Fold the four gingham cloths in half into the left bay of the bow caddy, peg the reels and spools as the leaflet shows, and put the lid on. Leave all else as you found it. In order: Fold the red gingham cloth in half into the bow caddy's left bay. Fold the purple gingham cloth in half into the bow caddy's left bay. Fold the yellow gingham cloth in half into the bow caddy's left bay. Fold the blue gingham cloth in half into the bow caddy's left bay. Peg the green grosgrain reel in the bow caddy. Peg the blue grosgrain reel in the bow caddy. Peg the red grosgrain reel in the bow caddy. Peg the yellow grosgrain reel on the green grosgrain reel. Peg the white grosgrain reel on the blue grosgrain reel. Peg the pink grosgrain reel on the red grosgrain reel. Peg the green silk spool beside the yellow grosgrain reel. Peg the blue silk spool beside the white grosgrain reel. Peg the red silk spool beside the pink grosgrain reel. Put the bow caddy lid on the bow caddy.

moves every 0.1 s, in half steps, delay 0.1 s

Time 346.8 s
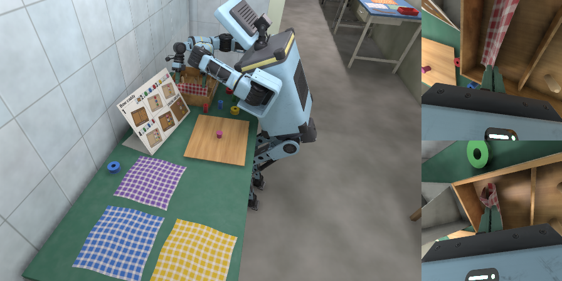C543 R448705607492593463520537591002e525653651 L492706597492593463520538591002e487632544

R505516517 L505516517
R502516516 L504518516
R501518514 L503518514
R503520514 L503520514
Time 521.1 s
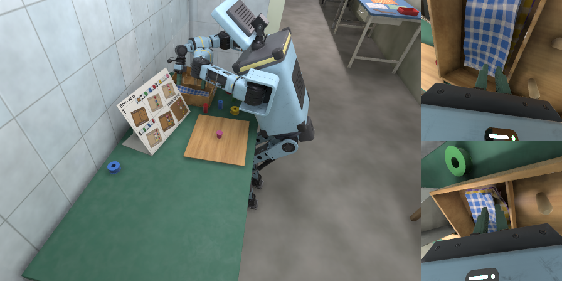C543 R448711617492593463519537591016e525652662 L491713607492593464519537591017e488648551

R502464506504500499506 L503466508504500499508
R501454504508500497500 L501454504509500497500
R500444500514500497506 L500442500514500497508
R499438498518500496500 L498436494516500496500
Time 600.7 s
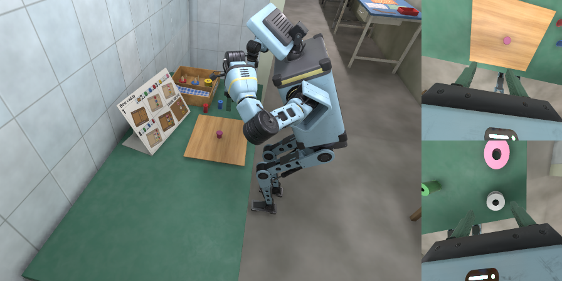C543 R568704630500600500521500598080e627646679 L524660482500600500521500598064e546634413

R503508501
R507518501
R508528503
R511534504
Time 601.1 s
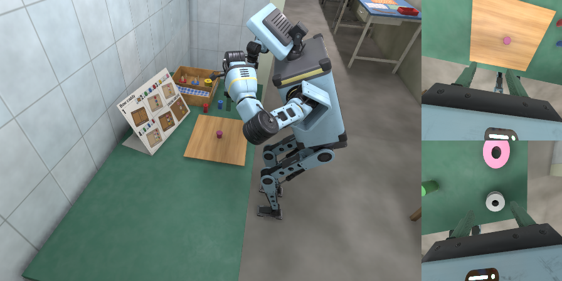C543 R569708630500600500521500598080e628648679 L525660482500600500521500598064e546634413

R513538505
R513540505
R511538504
R505534502
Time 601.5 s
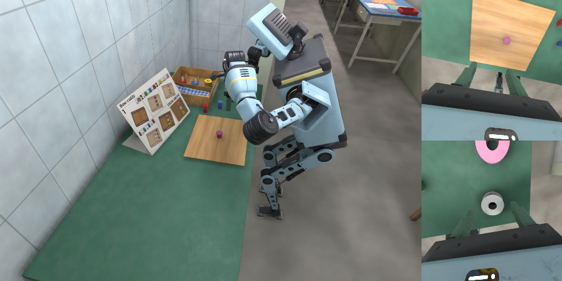C543 R571716631500600500521500598080e631650679 L525660482500600500521500598064e546634413

R503530501
R500528500
R500526500
R500522500
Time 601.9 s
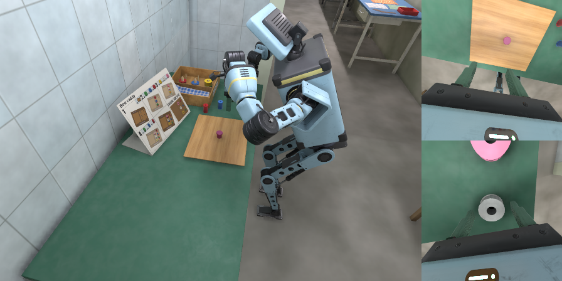C543 R572723631500600500521500598080e630651679 L525660482500600500521500598064e546634413

R500518500
R500512500
R500506500
hold
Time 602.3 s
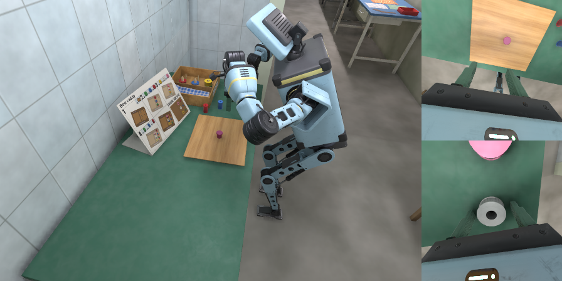C543 R572726631500600500521500598080e629652679 L525660482500600500521500598064e546634413

hold
R500500500500500500495
hold
hold
R500500500500500500495
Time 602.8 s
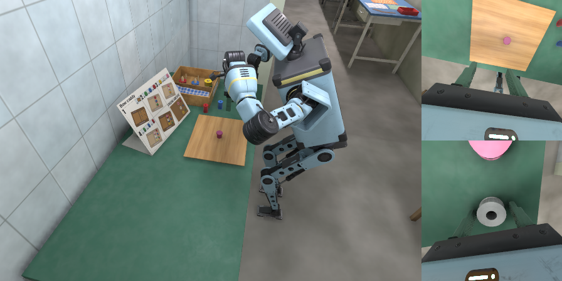C543 R572726631500600500521500598075e629652679 L525660482500600500521500598064e546634413

hold
R500500500500500500495
hold
R500500500500500500495
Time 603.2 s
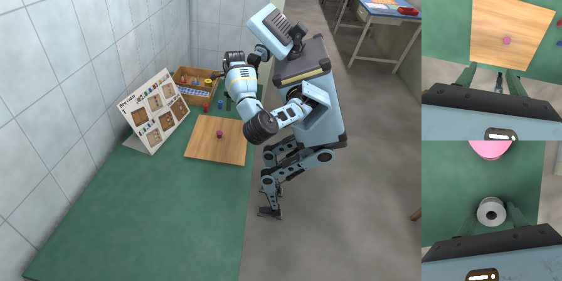C543 R572726631500600500521500598065e629652679 L525660482500600500521500598064e546634413

hold
R500500500500500500495
hold
R500500500500500500495
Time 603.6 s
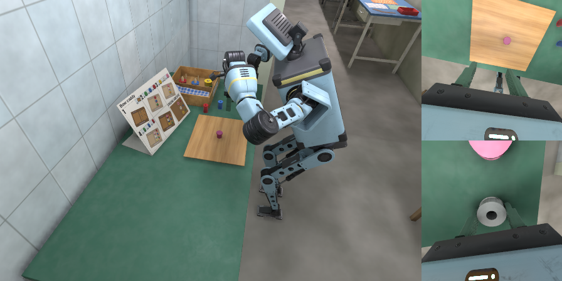C543 R572726631500600500521500598055e629652679 L525660482500600500521500598064e546634413

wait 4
R500490500
R500476500
R500464500
R500458500
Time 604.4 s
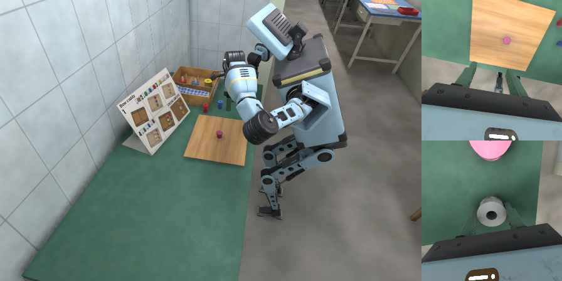C543 R572722631500600500521500598055e630651679 L525660482500600500521500598064e546634413

R500452500
R500446500
R498446501
R492448502
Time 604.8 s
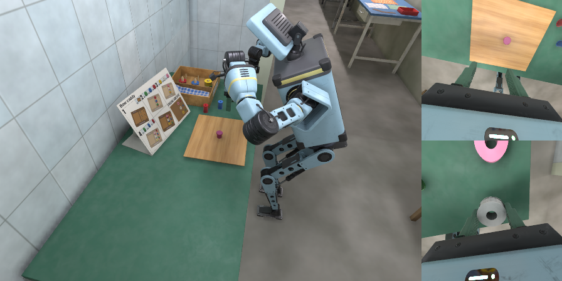C543 R572711631500600500521500598055e632650679 L525660482500600500521500598064e546634413

R471452501
R452458502e454468496
R432472502e437460494
R417482503e427468492
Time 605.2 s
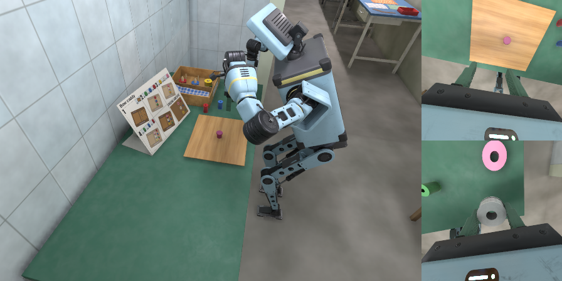C543 R564701631500600500521500598055e623644679 L525659482500600500521500598064e546634413

R412488503e425476488
R412490503e427472483
R413490505
R413488505
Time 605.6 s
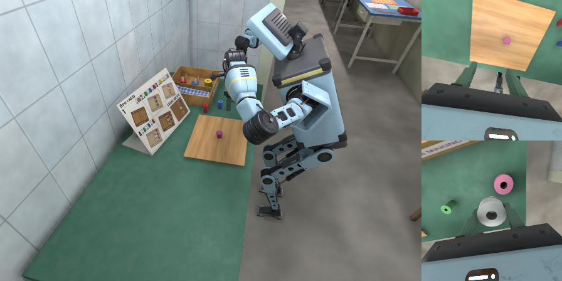C543 R545698632501600500521500598055e606638675 L525660482500600500521500598064e546634413

R412488503
R412490503
R411490504
R412490503e435486463
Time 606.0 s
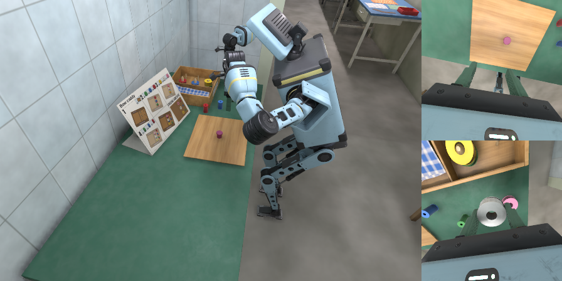C543 R526696633501600500521500598055e591636669 L525660482500600500521500598064e546634413

R412488503e438484460
R412488503
R411490504
R411490506
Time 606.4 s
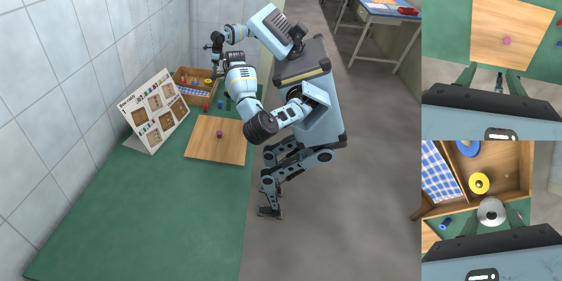C543 R506693633501600500521500598055e576634659 L525660482500600500521500598064e546634413

R413490505
R415490504
R422490505
R428492504
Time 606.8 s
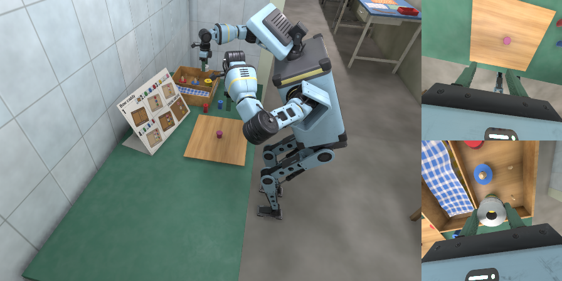C543 R487691634501600499521501598055e562637644 L525660482500600500521500598064e546634413

R440492505504500503500
R453496503
R472496503
hold
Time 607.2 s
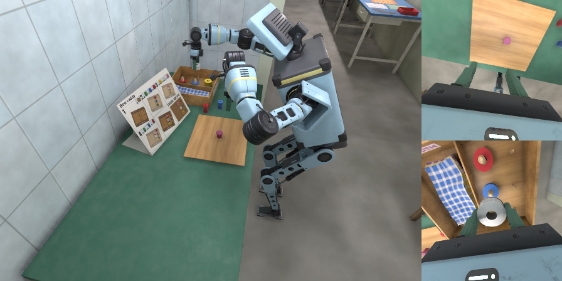C543 R476689634500600500521500598055e552640627 L525660482500600500521500598064e546634413

hold
hold
R500508500
R500516500
